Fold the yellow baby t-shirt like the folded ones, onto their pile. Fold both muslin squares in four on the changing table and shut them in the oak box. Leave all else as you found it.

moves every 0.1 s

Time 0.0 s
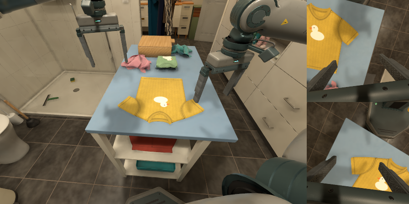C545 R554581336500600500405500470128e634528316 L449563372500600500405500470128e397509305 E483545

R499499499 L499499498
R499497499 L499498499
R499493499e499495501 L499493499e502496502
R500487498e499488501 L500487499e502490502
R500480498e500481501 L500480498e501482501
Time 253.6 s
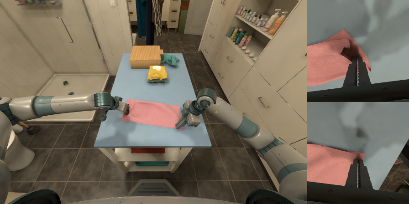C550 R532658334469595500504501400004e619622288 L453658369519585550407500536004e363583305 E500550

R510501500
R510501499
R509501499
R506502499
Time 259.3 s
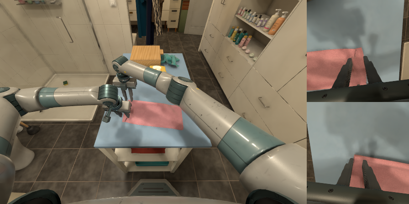C550 R455653381500600497600500490027e524583332 L453652349502596526400500509034e369579313 E500550

R502503498 L501504499
R505508497 L503509498
R507511496 L504513497
R507512496 L504513497
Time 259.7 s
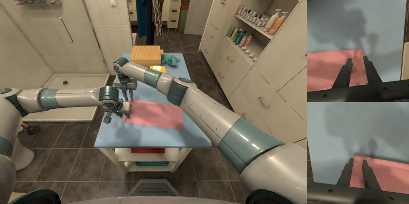C550 R456655381500600497599500490027e525584332 L454654348502596526400500509034e370581312 E500550

R504510496 L503511498
R502509497 L501509499
R501507498 L501508499
R501506499 L500506499e502500501
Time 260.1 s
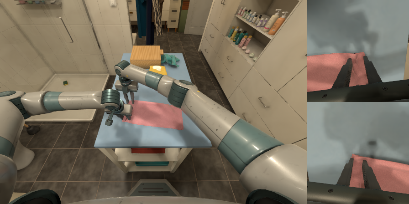C550 R457659380500600497600500490027e526586332 L454658348502596526400500509034e371583312 E500550

R501504499 L501504499
hold
hold
hold
hold
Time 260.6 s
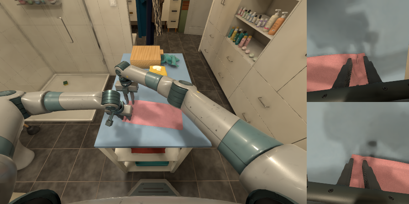C550 R457659380500600497600500490027e525587332 L454659349503596527400500509034e371583313 E500550

L500501499499500499500
R501501499500500500497 L501501499500500498495
R502501499
R502501498500500500497 L502501499500500499495
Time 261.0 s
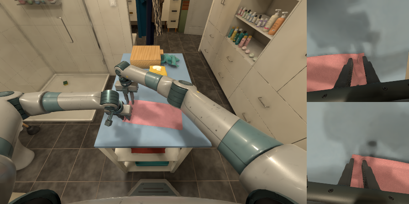C550 R457659380500600497600499490022e525586332 L454659349505596526400502509025e370583312 E500550

hold
R503501499500500501497 L502501499500500500496
R503501499 L503501499
R503501499499500500497 L503501499500500501496
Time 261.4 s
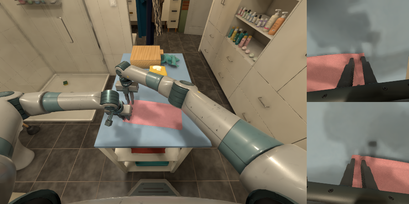C550 R457659380500600497600500490016e527587332 L455659349505596526400503509018e370583312 E500550

R503501498 L503501499
R503501499500500500497 L503501499500500500495
L503501499500500500500
R503501499500500500496 L503501498500500500495
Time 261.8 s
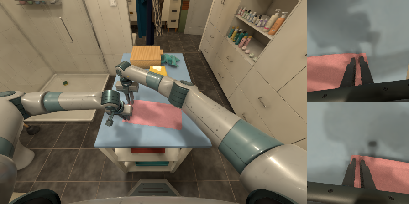C550 R458659380500600497600500490009e527587332 L455659349505596526400502509008e370583312 E500550

R504501498 L503501498500500501500
R504501498500500500497 L503501498
R505501498 L503501499500500502500
R505502499500500500497 L503501499
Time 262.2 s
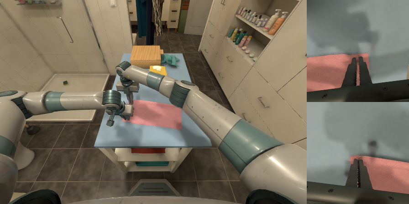C550 R458659380500600497600500490003e528587332 L456659348504596527400501509008e372583313 E500550

L503501499499500502500
hold
R502501499500500500505
L501501498500500500500
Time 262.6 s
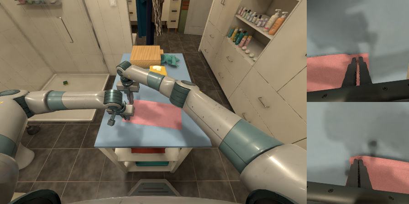C550 R459659380500600497600500490003e528587332 L456659348502597526400500509008e373583314 E500550

hold
hold
hold
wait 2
R505493499 L505493498
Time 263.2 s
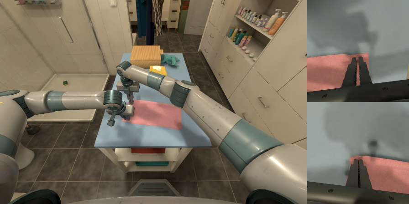C550 R459659380500600497600500490003e528587332 L456659348502596526400500509008e373583314 E500550

R508484498 L508484498
R511476498 L511476498
R511474497 L510475498500500500495
R508481498 L507481498
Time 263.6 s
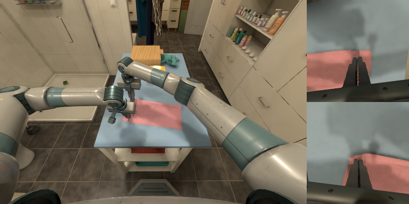C550 R462652379500600497600500490003e533585334 L459652348503597526400500509002e374581316 E500550

hold
hold
hold
hold
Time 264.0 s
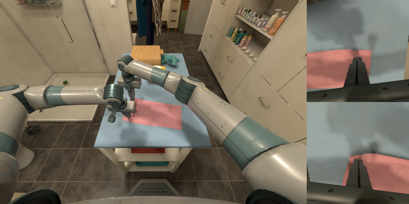C550 R462651379500600497600500490003e534584334 L460650348503597526400500509002e375580316 E500550

L502499499
hold
hold
hold
R499503498 L497504502498501501500
